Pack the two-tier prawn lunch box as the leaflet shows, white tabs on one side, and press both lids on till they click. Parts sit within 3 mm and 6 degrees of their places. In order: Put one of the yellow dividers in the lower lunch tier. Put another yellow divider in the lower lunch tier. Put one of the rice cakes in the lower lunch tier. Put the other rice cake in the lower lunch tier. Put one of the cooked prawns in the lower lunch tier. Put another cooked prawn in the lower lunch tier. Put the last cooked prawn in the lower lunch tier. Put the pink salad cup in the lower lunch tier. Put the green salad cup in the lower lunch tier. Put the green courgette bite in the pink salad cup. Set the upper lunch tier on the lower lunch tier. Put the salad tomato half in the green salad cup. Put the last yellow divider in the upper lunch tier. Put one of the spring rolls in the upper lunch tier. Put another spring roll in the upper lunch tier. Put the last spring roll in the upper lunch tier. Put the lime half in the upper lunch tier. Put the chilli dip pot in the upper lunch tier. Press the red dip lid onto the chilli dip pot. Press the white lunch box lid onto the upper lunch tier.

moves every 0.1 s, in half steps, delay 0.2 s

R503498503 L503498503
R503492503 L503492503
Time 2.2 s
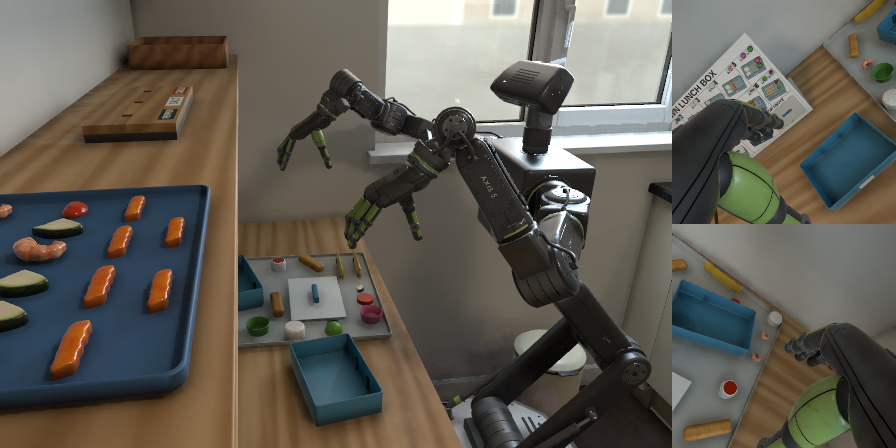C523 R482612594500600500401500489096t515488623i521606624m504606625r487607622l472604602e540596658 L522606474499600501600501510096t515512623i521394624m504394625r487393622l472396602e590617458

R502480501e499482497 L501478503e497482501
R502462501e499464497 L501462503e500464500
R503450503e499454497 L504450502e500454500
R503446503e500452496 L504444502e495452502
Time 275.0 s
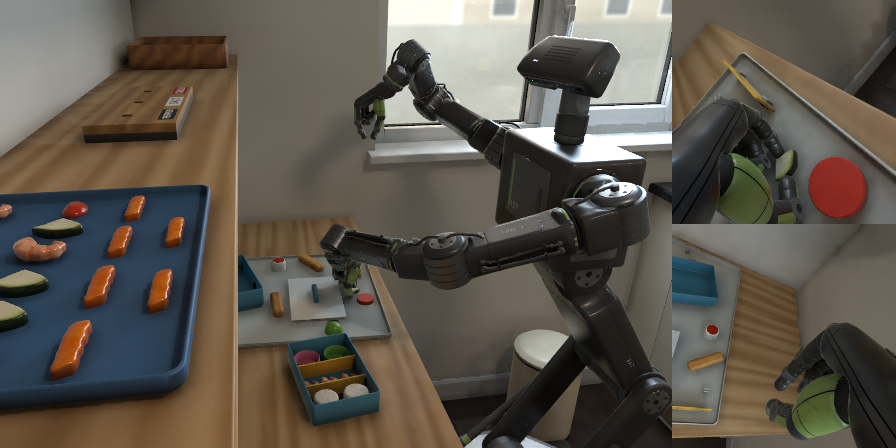C523 R522595606500600500403500524002t515535624i516559626m507544574r490541566l479539559e572584661 L510688564500600500482500402009t517471606i518438608m506456575r490460566l478461559e556626489

Lt500498499i500503499m500500497l500500497
L504500497m500500497r500500497
Lm500500497r500499498l500500498
Lr500499498
hold
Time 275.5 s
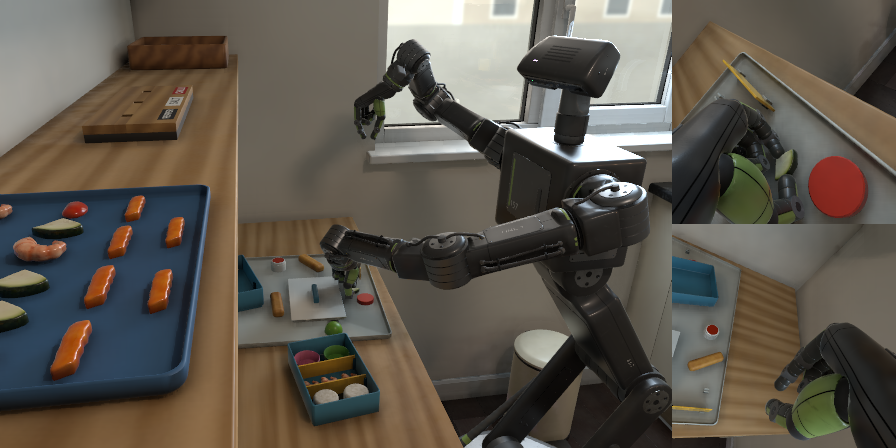C523 R522595606500600500403500524002t515535624i516559626m507544574r490541566l479539559e572584661 L510688564500600500482500402008t517470606i518438607m506456571r490460563l478460556e556626489

hold
L504492497
L504482497
L503464499
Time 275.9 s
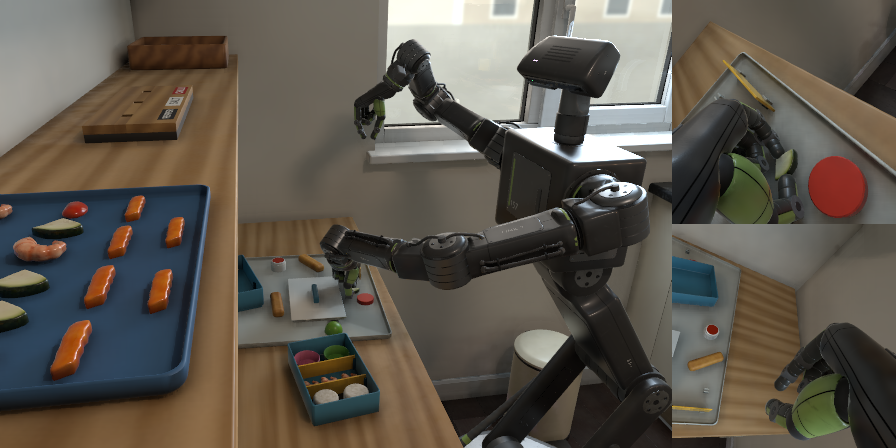C523 R522595606500600500403500524002t515535624i516559626m507544574r490541566l479539559e572584661 L511688564500600500482500402008t517470606i518438607m506456569r490459561l479460555e556626488

L503452499t501500500
L504446497r500500501
L504448497l500500501
L501466498t499500500m500500501
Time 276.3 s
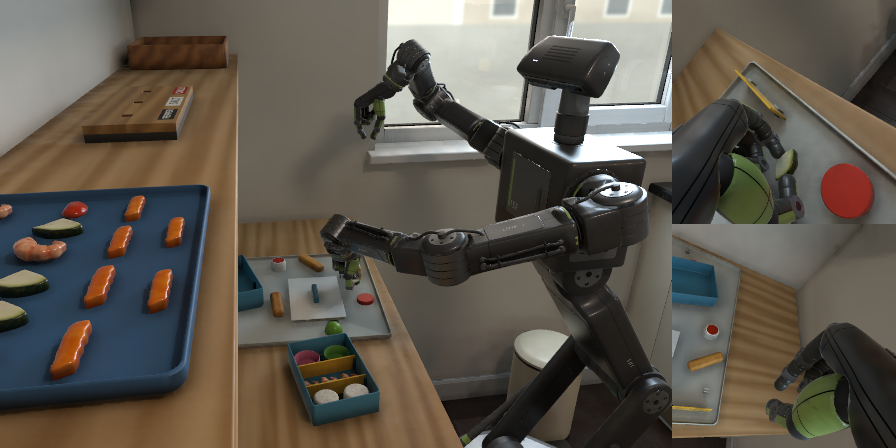C523 R522595606500600500403500524002t515535624i516559626m507544574r490541566l479539559e572584661 L511680564500600500482500402008t518470606i518438608m506456569r490459561l479460555e555623487

Li500502500
hold
hold
L490490492500490500500
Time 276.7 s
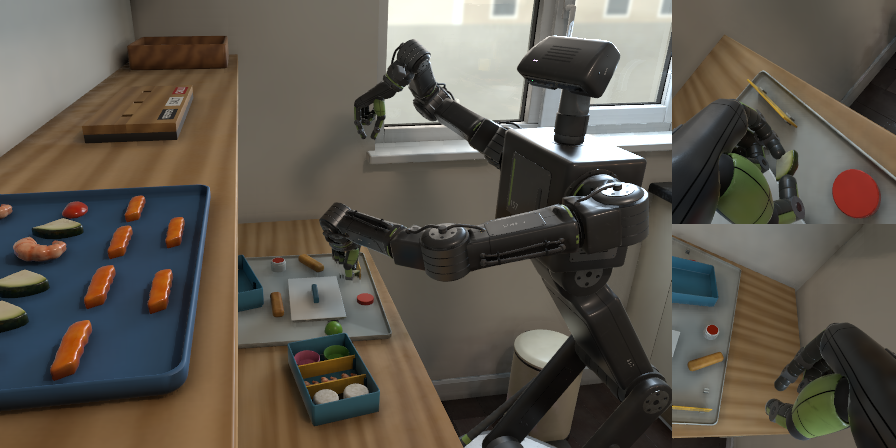C523 R522595606500600500403500524002t515535624i516559626m507544574r490541566l479539559e572584661 L510675564500600500482500402008t517470606i518438608m506456570r490459562l478460556e554620485

L476482485500482500500
L461482476502474501500e496482491
L451488473502466501500
L446492470500464500500
